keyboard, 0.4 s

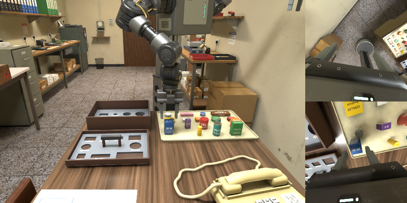R 76 395 806, 0 100 0, 100 0 3, 54. L 817 -78 1254, 0 100 0, -80 0 -60, 110. Base. Camera 489, 0 37 93, 100 0 0

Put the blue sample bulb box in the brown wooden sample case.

R> a1 f30 w1
